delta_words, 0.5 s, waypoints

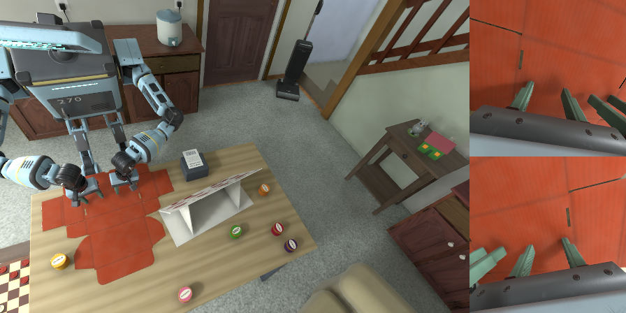R -464 1055 518, 14 99 7, -88 16 -45, 55. L -344 1054 573, -13 99 -7, -88 -15 -45, 55. Base. Camera 1075, 13 78 62, 99 -17 0

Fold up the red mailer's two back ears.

R left 26 up 28 near 93 tipnear 2 tipleft 4 open 1 L right 85 up 29 near 38 tipaway 2 tipright 3 B500500500
